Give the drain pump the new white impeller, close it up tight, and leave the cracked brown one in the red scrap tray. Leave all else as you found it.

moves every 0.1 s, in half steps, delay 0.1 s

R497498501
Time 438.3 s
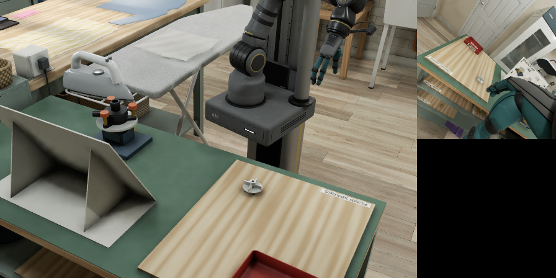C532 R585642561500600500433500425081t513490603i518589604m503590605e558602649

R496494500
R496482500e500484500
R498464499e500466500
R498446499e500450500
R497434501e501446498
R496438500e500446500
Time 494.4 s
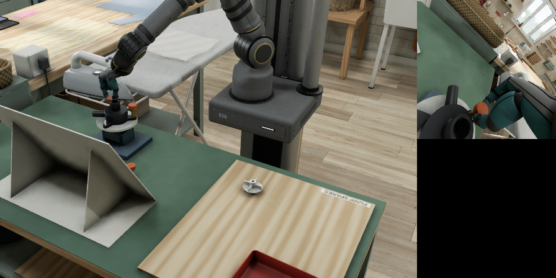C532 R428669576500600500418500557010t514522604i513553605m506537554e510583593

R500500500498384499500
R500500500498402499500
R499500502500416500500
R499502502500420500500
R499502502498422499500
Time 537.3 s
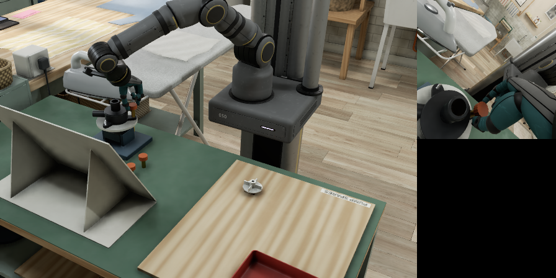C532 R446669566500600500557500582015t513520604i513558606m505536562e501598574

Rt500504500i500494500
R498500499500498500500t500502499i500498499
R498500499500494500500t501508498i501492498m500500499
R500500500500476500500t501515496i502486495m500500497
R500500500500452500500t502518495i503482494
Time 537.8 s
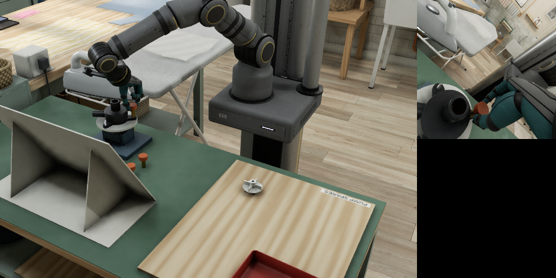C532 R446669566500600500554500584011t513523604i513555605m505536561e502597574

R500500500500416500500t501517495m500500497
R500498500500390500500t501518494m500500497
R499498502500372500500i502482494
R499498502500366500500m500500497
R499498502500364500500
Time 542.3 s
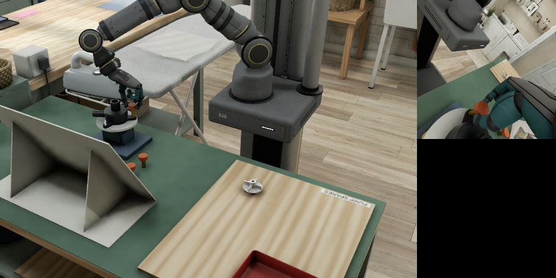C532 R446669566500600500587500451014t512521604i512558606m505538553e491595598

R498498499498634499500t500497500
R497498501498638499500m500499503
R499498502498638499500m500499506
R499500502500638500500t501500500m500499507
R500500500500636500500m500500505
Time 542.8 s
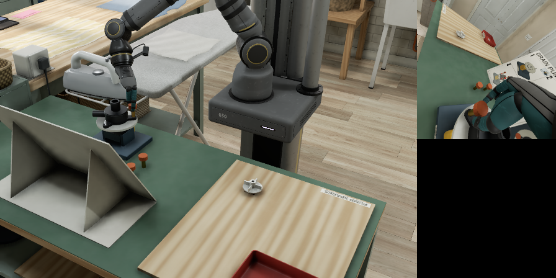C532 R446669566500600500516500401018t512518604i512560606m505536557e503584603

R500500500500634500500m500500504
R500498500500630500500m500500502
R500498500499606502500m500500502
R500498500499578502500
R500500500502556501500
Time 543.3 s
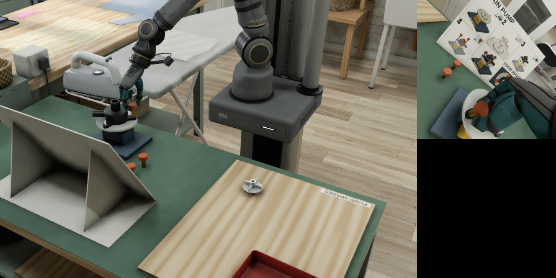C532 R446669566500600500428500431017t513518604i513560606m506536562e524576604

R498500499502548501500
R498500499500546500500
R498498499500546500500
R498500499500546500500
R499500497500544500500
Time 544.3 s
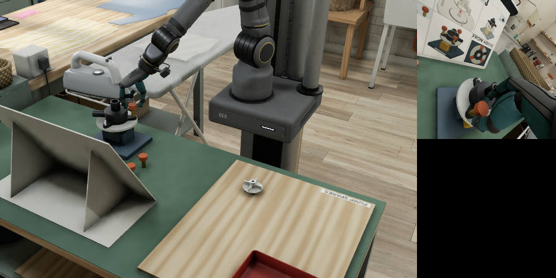C532 R446669566500600500401500490017t513518604i513560606m506536562e528576602

R497500501500598500500
R496500498502622501500
R498498499502634501500
R501500498502636501500
R501500498500638500500
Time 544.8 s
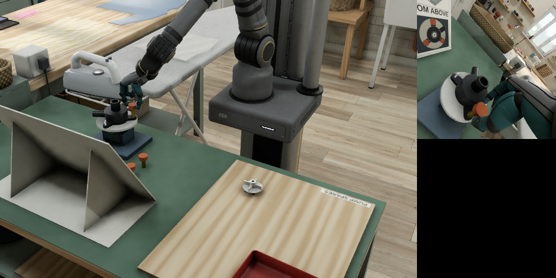C532 R446669566500600500426500567018t513518604i513560606m506536562e520579590

R501502498501636498500
R501502498501636498500
R501502498501636498500
R501500498500634500500
R501500498498618499500
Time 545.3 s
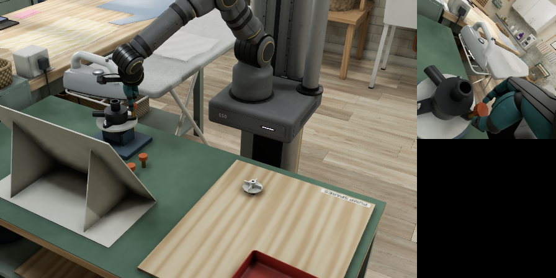C532 R446669566499600500517500599018t513518604i513560606m506536562e507591576

R500500500498594499500
R500500500499560497500
R500500500
hold
hold
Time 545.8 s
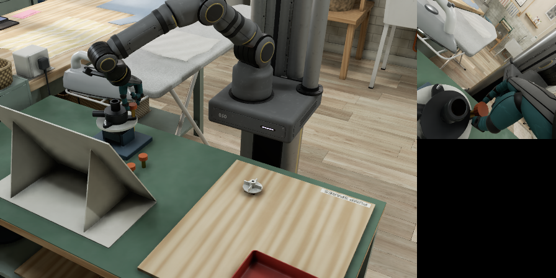C532 R446669566500600500557500582018t513518604i513560606m506536562e500597575

Rt500502500i500496499
Rt500505500i500493500
Ri500494500
Rt500505500i500495500
R500500500500498500500t500502500i501496499
R500500500500494500500t500507498i501491497m500500499
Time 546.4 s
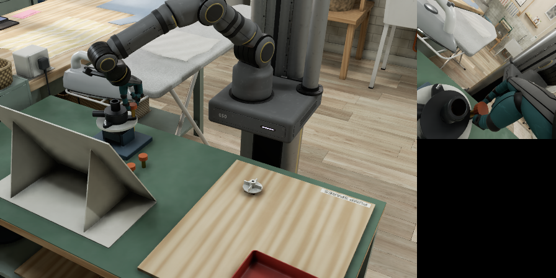C532 R446669566500600500557500582012t513521605i512556606m506536562e500597575

R500500500500474500500t501512496i502487495m500500497
R498500499499450502500t501514496i502486496
R498498499499418502500t501514496m500500497
R498498499500390500500m500500497
R499498502500372500500e563440539
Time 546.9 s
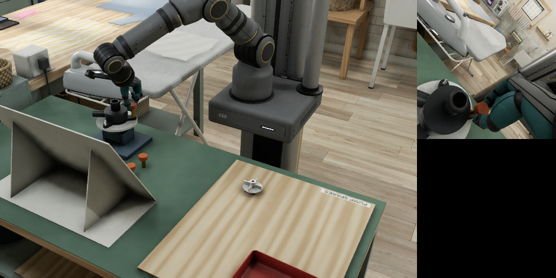C532 R446669566500600500528501596010t513523604i513555605m506536559e506592576

R499498502500366500500m500500497
R499498502499364502500
R498498499501364503500
R498500499502364501500m500500498
R498500499500366500500
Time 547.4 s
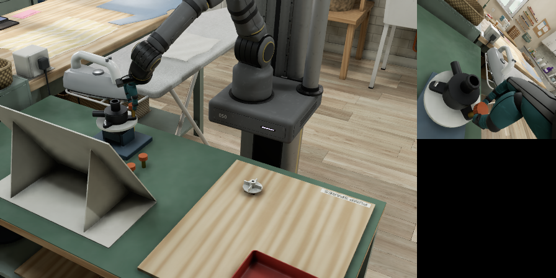C532 R446669566500600500435500576011t513522604i513554605m506536555e520580589

R500500500500366500500
R500500500498370499500m500501499
R500500500500396500500
R500498500500424500500
R500500500500448500500
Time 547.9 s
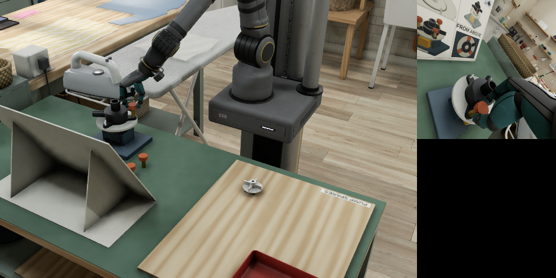C532 R446669566500600501400500495011t514523604i512555606m506537553e528576601

R499500502498456499500
R499500502498458499500t499512497i502485495
R499500502498460499500
R499500502498458499500
R499500502498456499500
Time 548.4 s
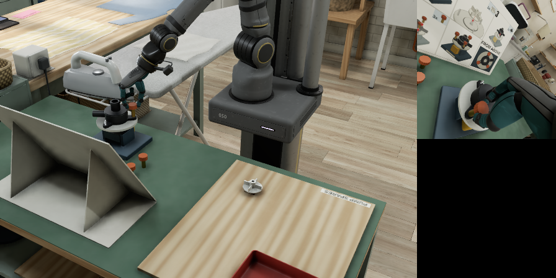C532 R446669566500600500407500464010t514523604i512555606m506537553e528576603

R498500499498454499500
R498498499498452499500
R498498499498452499500
R498498499498446499500
R498498499499422497500
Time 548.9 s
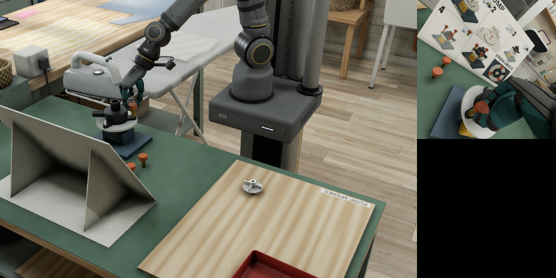C532 R446669566499600501426500433010t514524604i512556606m506537553e524576604

R496498498499394497500
R496498498497372496500
R498498499496366498500e401538499
R498498499496364498500
R498498499499364497500
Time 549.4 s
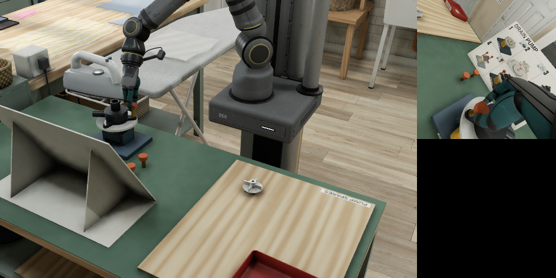C532 R446669566499600501498501400010t513523604i512555605m506537553e508582603

R498500499499364497500
R498500499501364498500
R500498500501364498500
R500498500501370498500
R498498499501390498500
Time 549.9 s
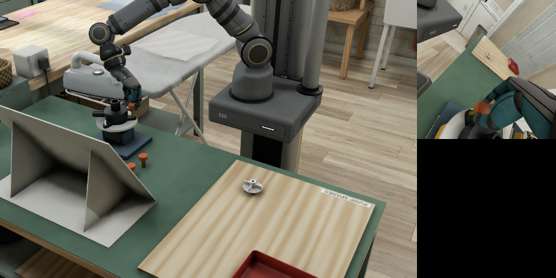C532 R446669566499600500583501445010t513523604i512555605m506537553e492594598

R498498499501416498500
R498498499501450498500
hold
hold
hold
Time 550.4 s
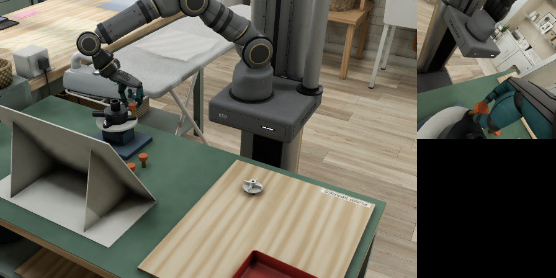C532 R446669566500600500600500490010t513523604i512555605m506537553e488599594

Rt500508498i502489497
R500500500500506500500t500502499i501497499
R500500500500524500500t500499500i500501500
R500500500500550500500t500499500i500501500
R500498500500584500500t500498500i500502500
R500498500500610500500t500498500i500502500
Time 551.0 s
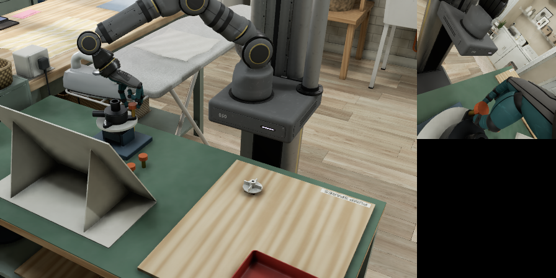C532 R446669566500600500596500473013t512521604i513557606m506537553e490597597

R500498500500628500500t500497500i500503500
R498498499500634500500
R498498499498636499500m500499504
R498498499498636499500m500500505
R499500502498636499500m500500505
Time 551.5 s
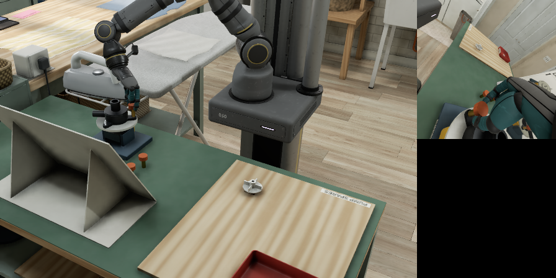C532 R446669565500600500536500407017t512519604i513560606m506537555e503584603

R499500502500636500500m499500505
R499500502500636500500m499500504
R500498500500632500500m500499503
R500498500499606502500m500500502
R500498500501578503500
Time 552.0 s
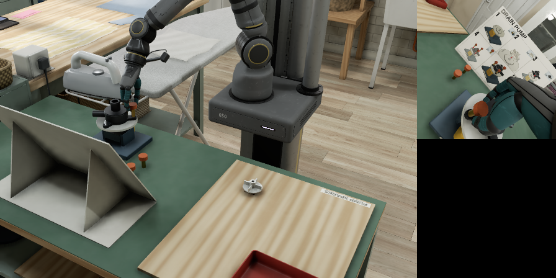C532 R446669566501600500441501419017t512518604i513561606m505536561e522577604

R500500500502556501500
R500500500502548501500
R500500500500546500500
R498500499500546500500
R499500497500546500500
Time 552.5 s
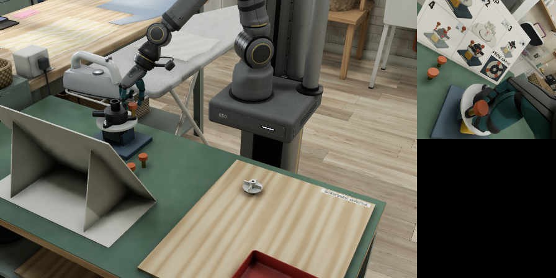C532 R446669566500600500413500451018t512518604i513561606m505536562e527576604

R499500497500544500500
R498498499500544500500
R497498501500544500500
R496498500500544500500
R496500500499548502500
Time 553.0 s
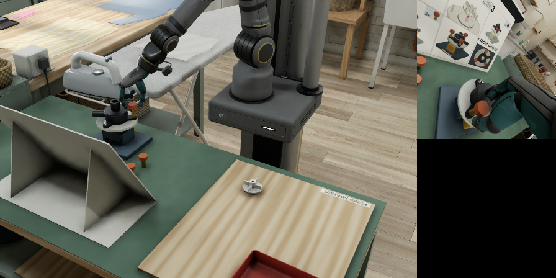C532 R447669566501600500402501481018t512518604i513561606m505536562e528576602

R498500499502572501500
R498500499502602501500
R498498499502624501500
R498498499501634503500
R501500498500636500500
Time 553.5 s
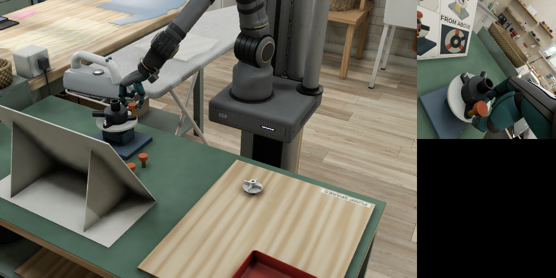C532 R446669566500600500410500543018t512518604i513561606m505536562e522578593

R501500498500638500500
R501502498500638500500
R501502498501636498500
R502502496501636498500
R501500498499632497500
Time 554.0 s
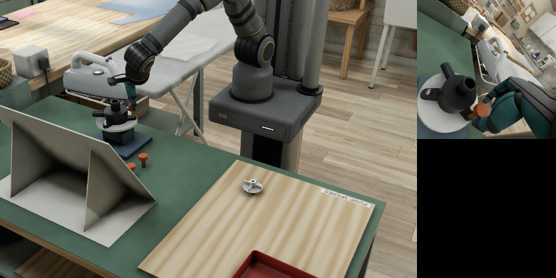C532 R446669566499600500489500599018t512518604i513561606m505536562e509589578

R501500498498616499500
R500500500498590499500
R500500500501556498500
hold
hold
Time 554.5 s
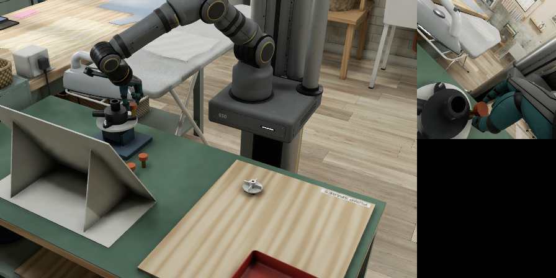C532 R446669566500600500556500583018t512518604i513561606m505536562e500597575

R500500500500502500500
hold
hold
Rt500502500i500497500
Rt500505500i500494500
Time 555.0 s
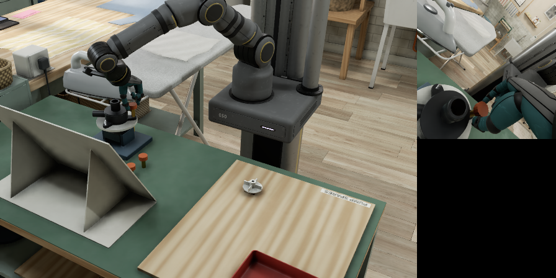C532 R446669566500600501558500582018t512518604i513560606m505536562e500597575

Ri500494500
R499500502498498499500t500504500i500494500
Rt500501500i500497499
R500500500500494500500t501506499i501493498m500500499
R498500499499476502500t501511497i502488496m500500497
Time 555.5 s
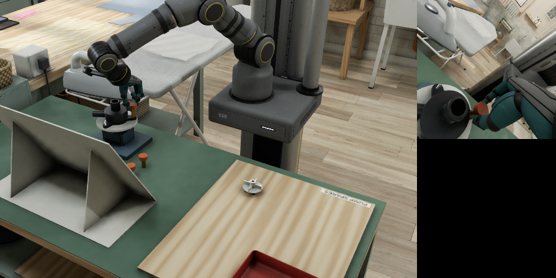C532 R446669566500600500557500582012t512521605i513555605m505537562e500597575

R498500499499450502500t501514496i502486496
R498498499499416502500m500500497
R499498502500390500500i502486496m500500497
R500498500502372501500t501513497
R500498500502366501500m500500497
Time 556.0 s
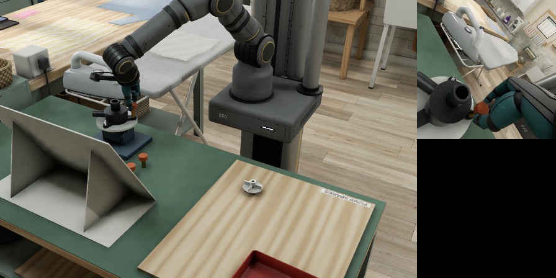C532 R446669566500600499500501600011t512522604i513554605m505537558e509589578

R498498499502364501500
R498500499500364500500
R500500500500364500500t501514496m500500498
R500500500500366500500
R500500500500366500500
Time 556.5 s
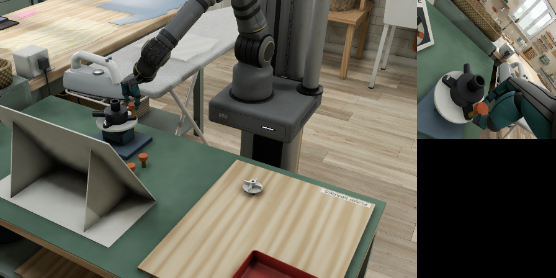C532 R446669566500600500415500553011t513522604i513554605m505537554e523578592

R500500500500370500500m500501498
R500500500500396500500
R499500502498424499500
R499500502498448499500
R499500502498456499500
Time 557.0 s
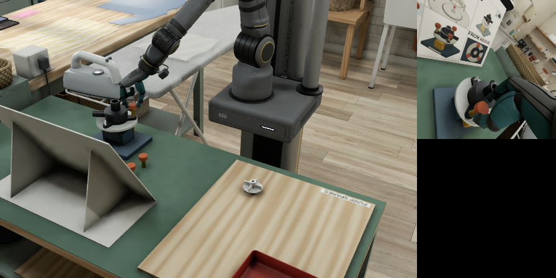C532 R446669566500600500401500483011t513523604i512555606m505538553e528576602

R499500502500460500500
R499500502500460500500
R497500501500458500500
R497500501498456499500
R497500501498454499500t499512497i503485495
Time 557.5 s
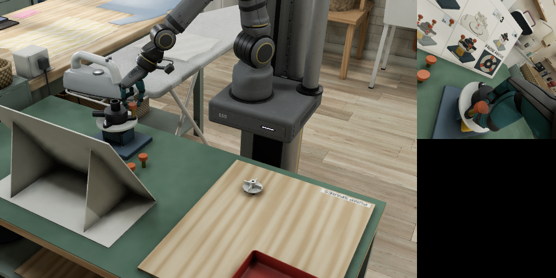C532 R446669566499600501412500453011t514523604i512555606m505538553e527576603

R498500499496452498500
R498498499498452499500
R498498499498446499500
R498498499499420497500
R498498499499392497500
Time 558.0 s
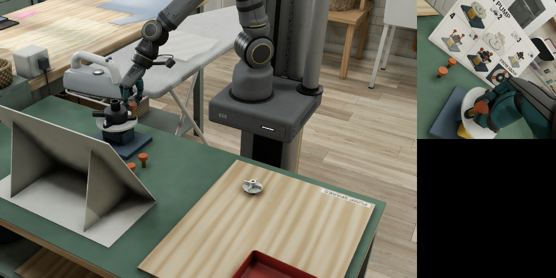C532 R446669566499600501437500422010t513524604i513556606m505538553e523577603

R496498498497372496500
R498498499496366498500e402538497
R498498499497364496500
R498498499499364497500
R498500499499364497500
